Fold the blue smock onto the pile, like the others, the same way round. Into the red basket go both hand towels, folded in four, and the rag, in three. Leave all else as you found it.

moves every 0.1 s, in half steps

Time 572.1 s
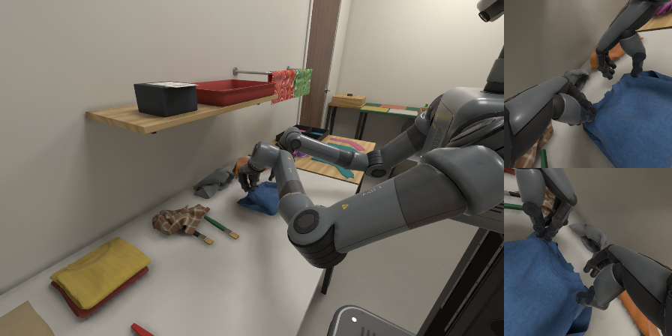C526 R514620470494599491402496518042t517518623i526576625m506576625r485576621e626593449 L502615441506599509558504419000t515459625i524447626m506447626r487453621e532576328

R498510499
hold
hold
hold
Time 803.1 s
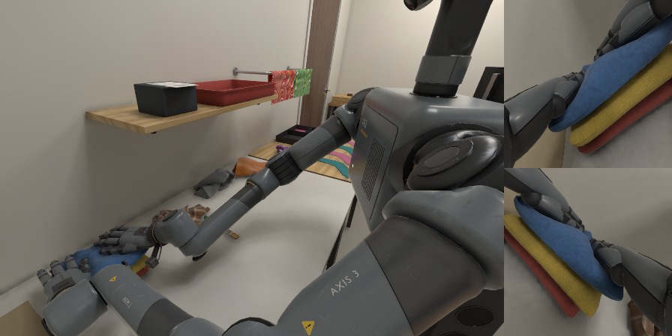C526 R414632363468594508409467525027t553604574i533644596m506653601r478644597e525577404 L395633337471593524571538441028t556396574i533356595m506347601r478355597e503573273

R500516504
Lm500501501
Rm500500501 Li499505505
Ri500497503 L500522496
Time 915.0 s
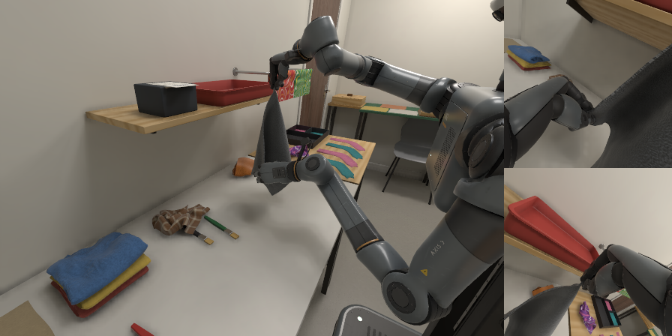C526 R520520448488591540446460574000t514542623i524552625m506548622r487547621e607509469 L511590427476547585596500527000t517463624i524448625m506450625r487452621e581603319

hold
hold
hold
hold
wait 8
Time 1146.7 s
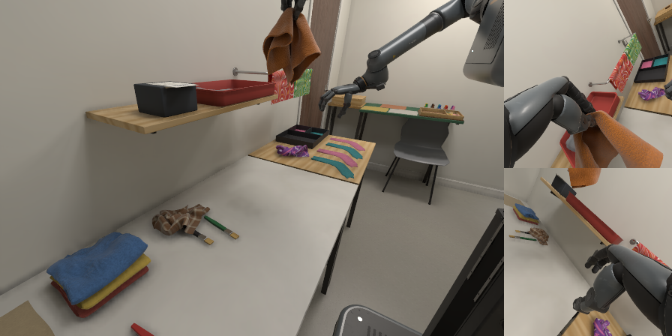C526 R585548489466594502406466507067t517505623i527588624m506589624r484588621e688451480 L531469442488596527530529409003t515468624i524450625m506446626r488454620e550406320

hold
hold
hold
hold
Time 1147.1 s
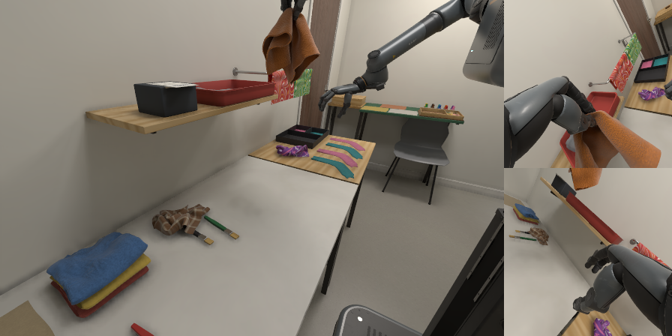C526 R585548489466594502406466507067t517505623i527588624m506589624r484588621e688451480 L530469442488596527530529409003t515468624i524450625m506446626r488454620e550406320

hold
hold
hold
hold
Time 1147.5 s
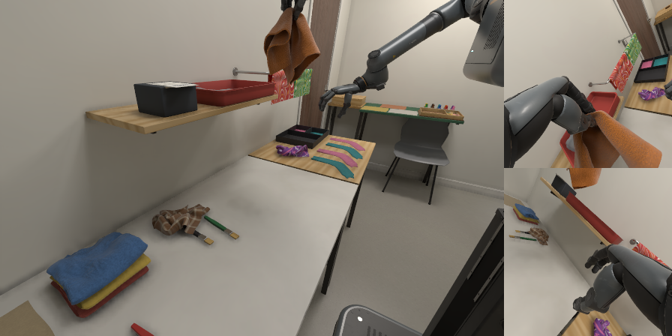C526 R585548489466594502406466507067t517505623i527588624m506589624r484588621e688451480 L531469442488596527530529409003t515468624i524450625m506446626r488454620e550406320

hold
hold
hold
hold
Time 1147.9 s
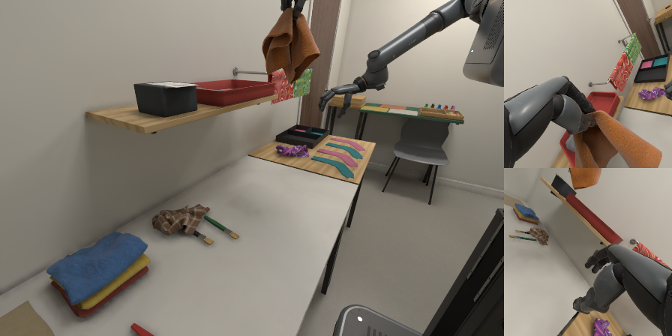C526 R585548489466594502406466507067t517505623i527588624m506589624r484588621e688451480 L531469442488596527530529409003t515468624i524450625m506446626r488454620e550406320

hold
hold
hold
hold
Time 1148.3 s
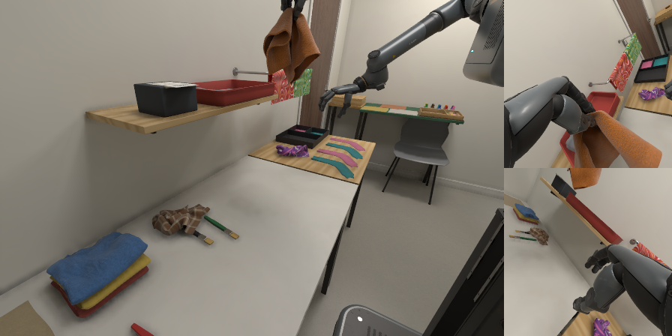C526 R585548489466594502406466507067t517505623i527588624m506589624r484588621e688451480 L531469442488596527530529409003t515468624i524450625m506446626r488454620e550406320

hold
hold
hold
hold
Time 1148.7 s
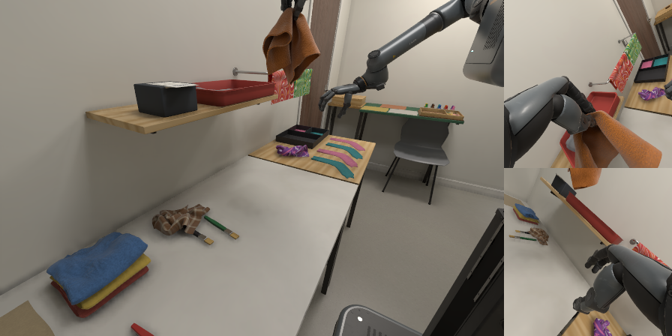C526 R585548489466594502406466507067t517505623i527588624m506589624r484588621e688451480 L531469442488596527530529409003t515468624i524450625m506446626r488454620e550406320

hold
hold
hold
hold
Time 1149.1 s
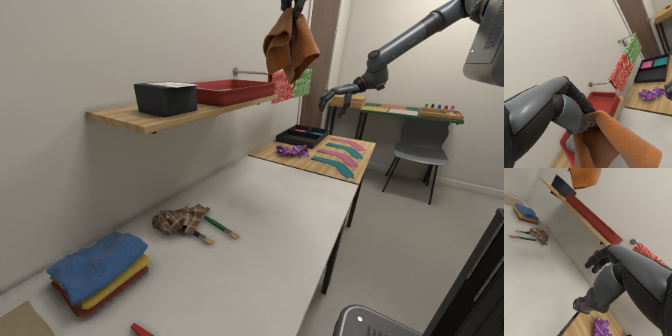C526 R585548489466594502406466507067t517505623i527588624m506589624r484588621e688451480 L531469442488596527530529409003t515468624i524450625m506446626r488454620e550406320

R500504500 L500504500
R500512500e500512500 L500512500e500512500
R500522500e500522500 L500522500e503522499
R500530500e501530498 L500530500e503530499
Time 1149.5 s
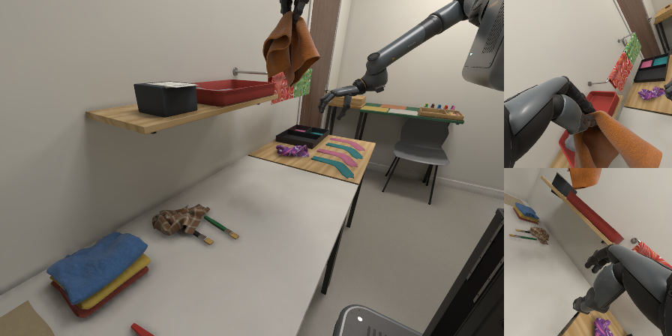C526 R585551489466594502406466506067t517505623i527588624m506589624r484588621e688453480 L531472442488596527530529409003t515468624i524450625m506446626r488454620e550409320

R500536500e500538500 L500536500e500538500
R501546498e500546500 L501546498e496544498
R501552498e498550504 L501552498e494548499
R500546500e499546502 L500548500e496546500
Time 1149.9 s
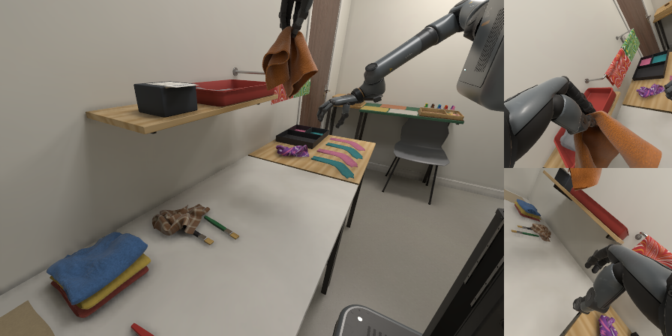C526 R585561489466594502406466506067t517505623i527588624m506589624r484588621e688463480 L531482442488596527530529409003t515468624i524450625m506446626r488454620e549418320

R500544500e500544500 L500544500e497544501
R500542500e500542500 L500542500e500542500
R500542500e500542500 L501542498e500542500
R500538500e500540500 L501538498e503540499
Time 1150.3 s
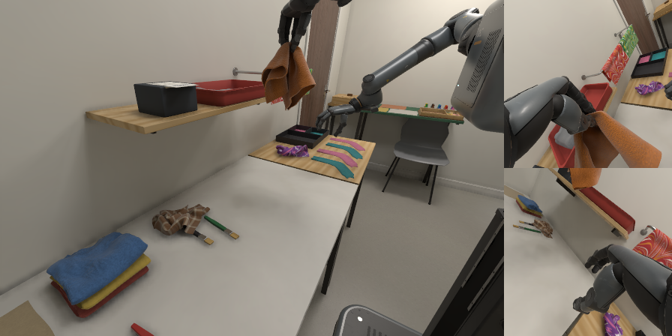C526 R585570489466594502406466507067t517505623i527588624m506589624r484588621e687472480 L531491442488596527530529409003t515468624i524450625m506446626r488454620e549427320

R501540498e500540500 L500540500e502540501
R501542498e500542500 L500542500e499542502
R500540500e500542500 L500542500e500540500
R500538500e500538500 L500538500e503538499
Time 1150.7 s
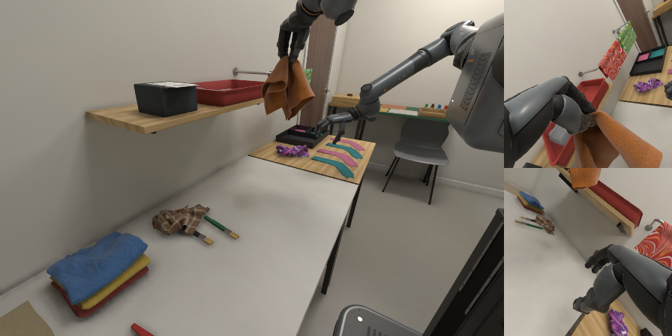C526 R585579489466594502406466507067t517505623i527588624m506589624r484588621e688481480 L530500442488596527530529409003t515468624i524450625m506446626r488454620e549436320

R500542500e500540500 L501540498e500540500
R500540500e500540500 L501540498e500540500
R500538500e501538498 L500538500e502538501
R500540500e500540500 L500540500e502540501
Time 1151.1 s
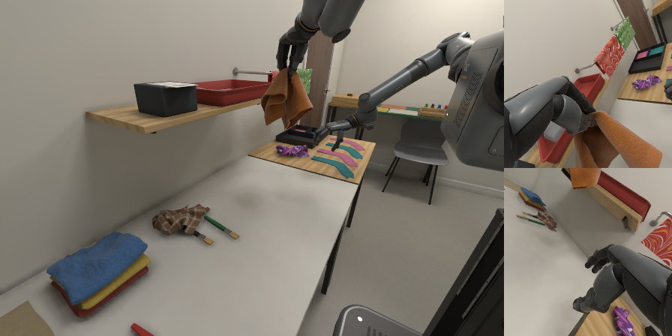C526 R585588489466594502406466507067t517505623i527588624m506589624r484588621e687490480 L530509442488596527530529409003t515468624i524450625m506446626r488454620e549445320

R500538500e501540498 L500538500e502540501
R500542500e500542500 L500542500e500542500
R502542501e500542500 L501542498e500542500
R501540498e500540500 L501540498e500540500
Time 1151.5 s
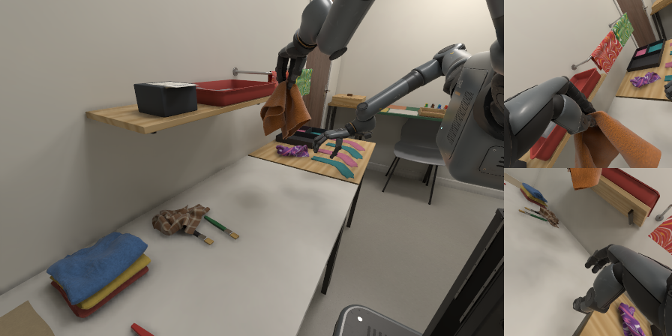C526 R585597489466594502406466507067t517505623i527588624m506589624r484588621e687499480 L531518442488596527530529409003t515468624i524450625m506446626r488454620e549454320

R501536498e501538498 L500536500e502538501
R500540500e500540500 L500540500e502540501
R500542500e500542500 L502542501e502540501
R498542499e500542500 L502542501e500542500
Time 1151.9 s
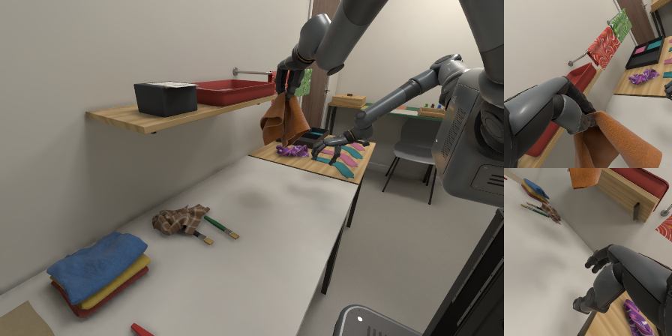C526 R585606489466594502406465506067t517505623i527588624m506589624r484588621e687508480 L531527442488596527530529409003t515468624i524450625m506446626r488454620e549463320

R500540500e501540498 L500538500e503540499
R500532500e502534496 L499532497e507536499
R501522498e502526496 L501522498e509526500
R501512498 L501512498e504514500
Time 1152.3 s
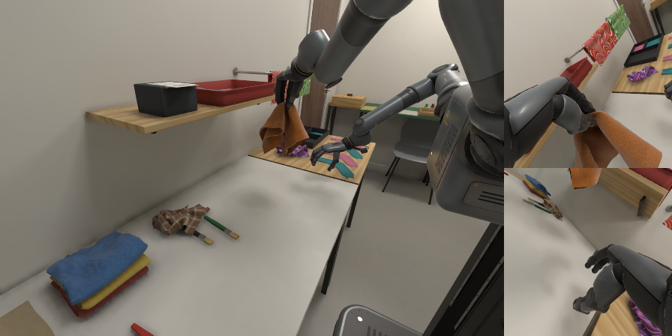C526 R585613489466594502406466507067t517505623i527588624m506589624r484588621e688515480 L531534442488596527530529409003t515468624i524450625m506446626r488454620e550470320

hold
L500502500
hold
R500502500
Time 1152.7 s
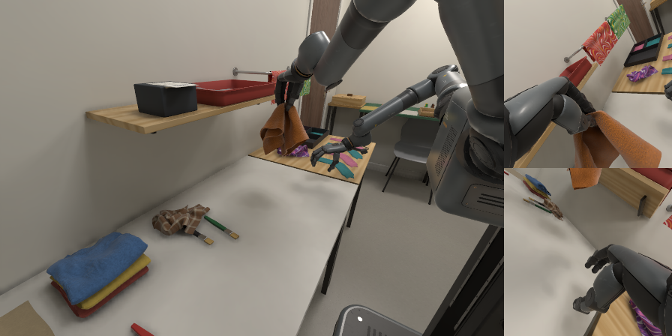C526 R585613489466594502406466507067t517505623i527588624m506589624r484588621e688516480 L531534442488596527530529409003t515468624i524450625m506446626r488454620e550471320

hold
hold
hold
hold
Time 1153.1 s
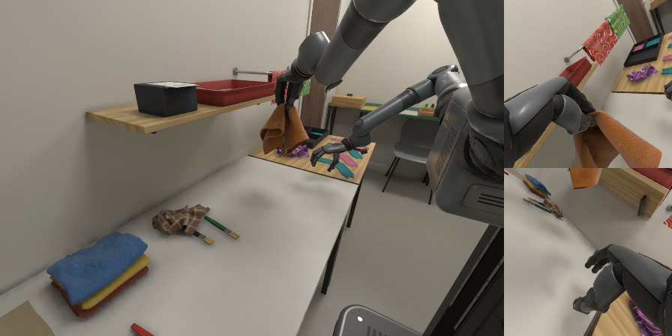C526 R585613489466594502406466507067t517505623i527588624m506589624r484588621e688516480 L531534442488596527530529409003t515468624i524450625m506446626r488454620e550471320

hold
hold
hold
hold
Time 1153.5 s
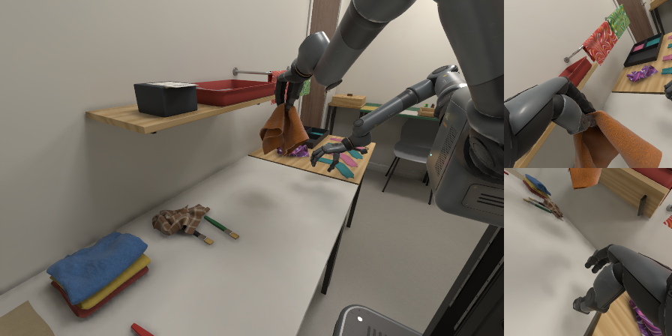C526 R585613489466594502406466507067t517505623i527588624m506589624r484588621e688516480 L531534442488596527530529409003t515468624i524450625m506446626r488454620e550471320

hold
hold
hold
hold
hold
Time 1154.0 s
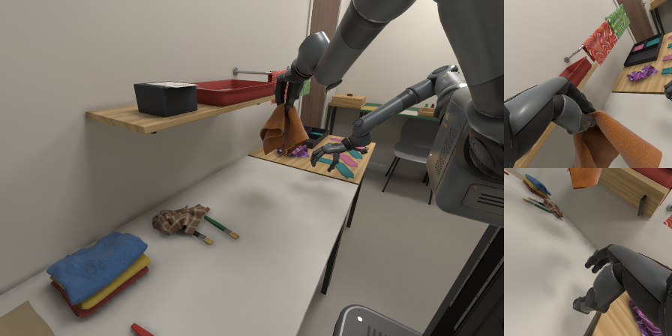C526 R585613489466594502406466507067t517505623i527588624m506589624r484588621e688516480 L531534442488596527530529409003t515468624i524450625m506446626r488454620e550471320

hold
hold
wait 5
L507512495498494499500
L516528490497486496500
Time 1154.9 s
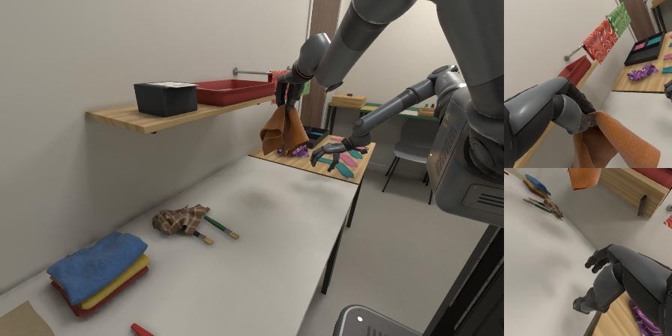C526 R585613489466594502406466507067t517505623i527588624m506589624r484588621e688516480 L532536441488596525533528410003t514468624i524450625m506446626r488454620e550471320

L525546486497478496500
L529556483497472496500
L532560480496470496500i498526486
L534562481496470496500e495506529
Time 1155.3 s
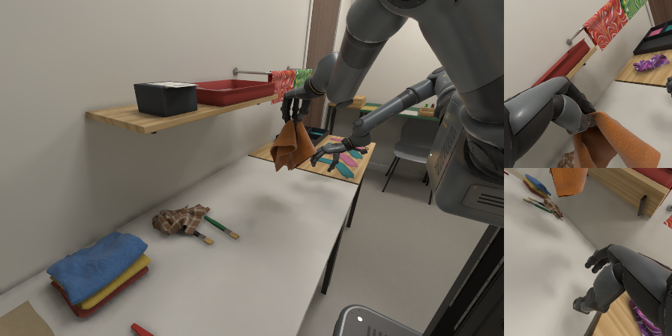C526 R585613489466594502406466507067t517505623i527588624m506589624r484588621e688516480 L538548437486597520551525418003t514468624i524450625m506446626r488454620e546475322

L534564481496470496500e499502538
L534564481496470496500
L534562481494470495500m500517491
L535562479495472493500
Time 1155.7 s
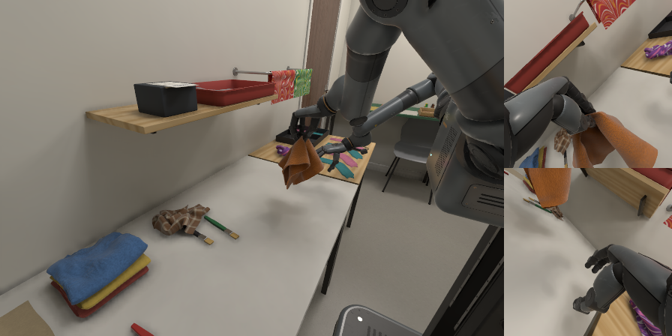C526 R585613489466594502406466507067t517505623i527588624m506589624r484588621e688516480 L545562433486598514569520431003t513468624i524451625m506446626r487454620e545476331

L535560479495474493500e505506549
L535560479493474492500t510454476e507506555
L529560481492472494500e507510559
L522562486495472493500e505518558
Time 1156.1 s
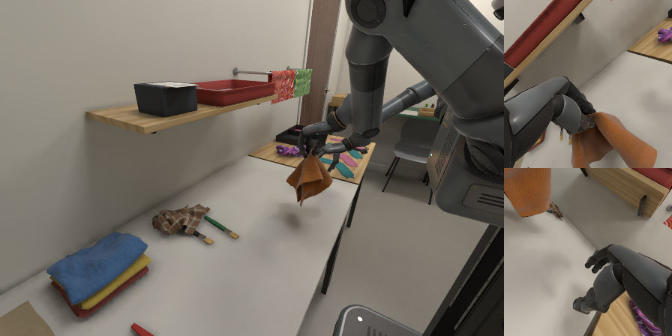C526 R585613489466594502406466507067t517505623i527588624m506589624r484588621e688516480 L552575429489599507583513445003t512468624i524452624m506446626r487454620e546478342

L502562501495478493500
L480558514493488492500
L462552523495494491500
L453548528497498492500
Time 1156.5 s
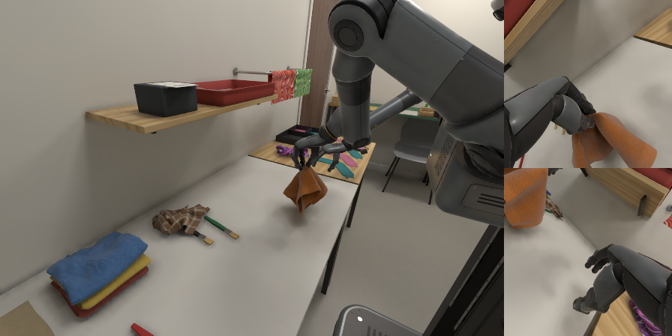C526 R585613489466594502406466507067t517505623i527588624m506589624r484588621e688516480 L547588432495600503588506452003t512469624i524452624m506446626r487453620e544485351

L447544530496500494500e487536522
L449542531498500495500e489534522
L451542532498500495500t511453476m500517491e489536522
L451542532498500495500e489540522
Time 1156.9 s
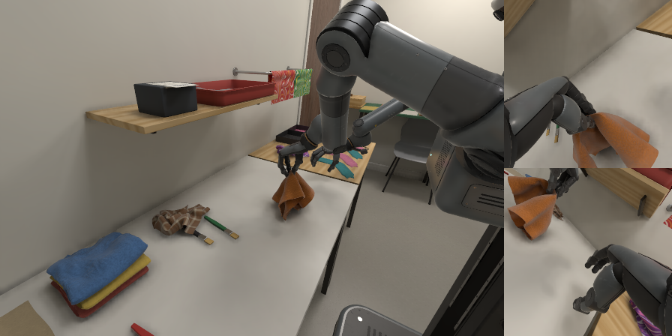C526 R585613489466594502406466507067t517505623i527588624m506589624r484588621e688516480 L536597439499600500588501452003t512469624i524452624m506447626r487454620e541493355

L449544531497500496500e491542522
L449546531497500496500e491544522
L452546530498500495500e493546523
L452546530e496546522
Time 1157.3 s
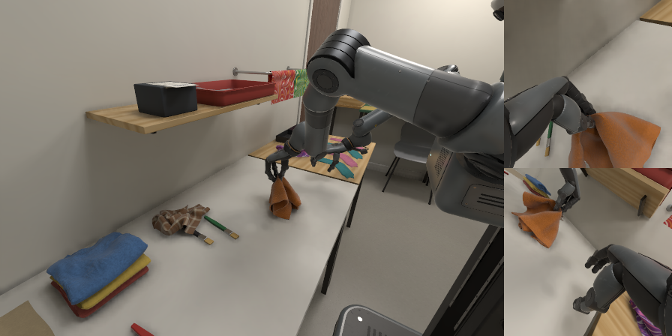C526 R585613489466594502406466507067t517505623i527588624m506589624r484588621e688516480 L525607446503600498588496452003t512469624i524453624m506447626r487454620e539503361

L453548528499500497500e497550523
L453548528499500497500e499552524
L455548529499498497500m500517491e503556526
L457546528499500497500e506556525
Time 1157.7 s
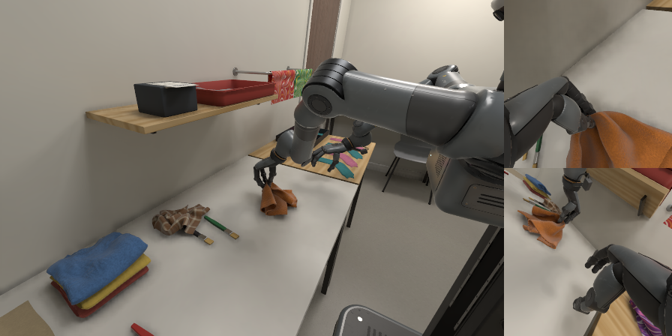C526 R585613489466594503406466507067t517505623i527588624m506589624r484588621e688516480 L515618452505600497588494453003t512469624i523453624m506447626r487454620e539514366

L464538523e506546519
L474528516501500498500
L487514509
hold
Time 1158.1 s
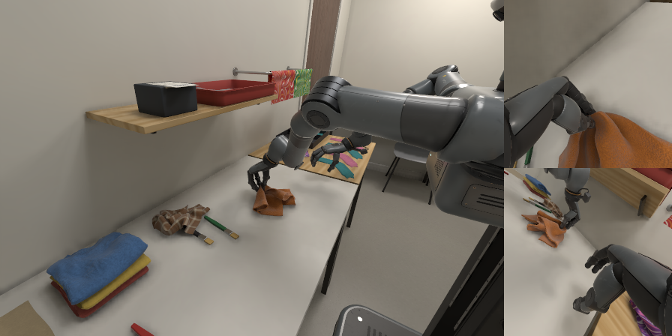C526 R585613489466594502406466507067t517505623i527588624m506589624r484588621e688516480 L510623455507600497588493453003t512469624i523453624m506447627r487454620e540522369

hold
hold
hold
hold
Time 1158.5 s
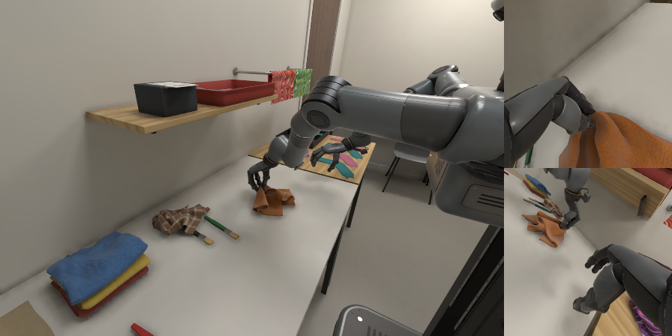C526 R585613489466594502406466507067t517505623i527588624m506589624r484588621e688516480 L510623455506600497588493453003t512469624i523453624m506447627r487454620e540522369

hold
L498500499
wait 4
Lt510457480i498519490m500513492r500500499
Lt507478492i500499499m500497497r499491501
Lt505507499i502475502m500477500r498474502
Lt504519500i503470501m500476499r498472501
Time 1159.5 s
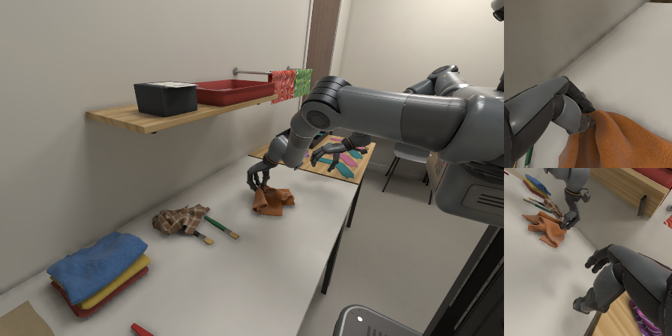C526 R585613489466594502406466507067t517505623i527588624m506589624r484588621e688516480 L510623455506600497588493453007t514466623i524445625m506439626r487443621e540522369

Lt503525500i502474499m500479498r498478500
Lt501516500i501485498m500490498r499489499
Lt500505499i501495499m500497499r499495499
hold
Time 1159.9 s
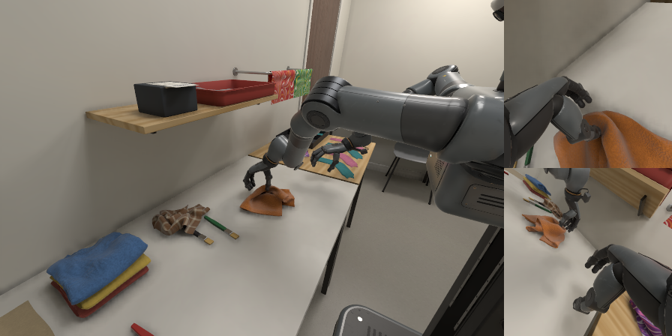C526 R585613489466594502406466507067t517505623i527588624m506589624r484588621e688516480 L510623455506600497588493453051t517487623i527420624m506419624r485421621e540522369

Lt500499500
hold
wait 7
L500496500
L500494500
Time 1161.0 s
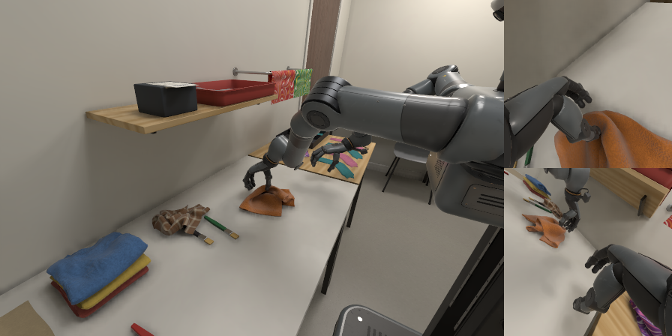C526 R585613489466594502406466507067t517505623i527588624m506589624r484588621e688516480 L510622455506600497588493453050t517487623i527420624m506420624r484420621e540522369

L498494499
L498492499
L497490501
L497486501
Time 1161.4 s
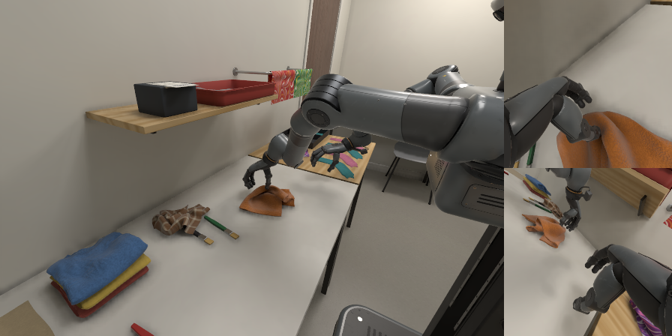C526 R585613489466594502406466507067t517505623i527588624m506589624r484588621e688516480 L510621455506600497588493452050t517487623i527420624m506420624r484420621e540521369

L497484501
L499482502
L500478500
L501472498
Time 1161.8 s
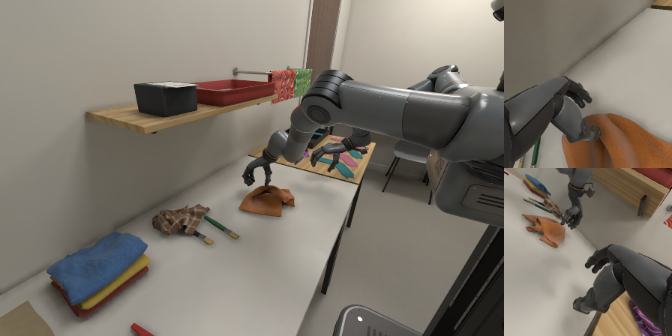C526 R585613489466594502406466507067t517505623i527588624m506589624r484588621e688516480 L510617455506600497588493453050t517487623i527420624m506420624r484420621e540519368

L499466497
L499460493e500466491
L500460487
L500470487
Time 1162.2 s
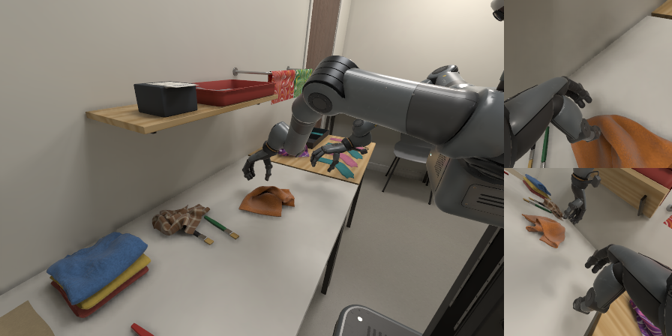C526 R585613489466594502406466507067t517505623i527588624m506589624r484588621e688516480 L510609454506600497588493453050t517487623i527420624m506420624r484420621e539512366

L501486494
hold
hold
L500500500
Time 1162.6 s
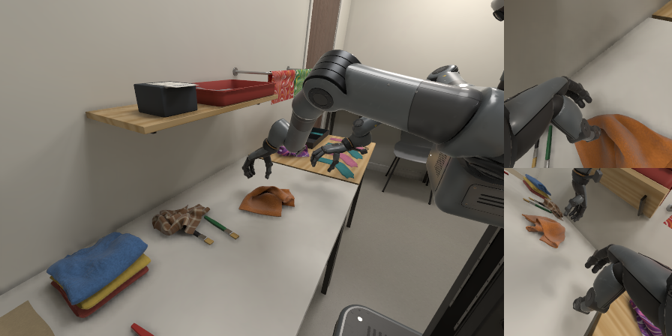C526 R585613489466594502406466507067t517505623i527588624m506589624r484588621e688516480 L510607453506600497588493453050t517487623i527420624m506420624r484420621e539511365

L499496493501502503500t500496500i500504500m500504500r500504500
L495490482503508504500t500490499i500505500m500502500
L494482468504516506500t500498500i500501500r500501500
L493476454507522508500t500494500i500503500m500502500r500501500
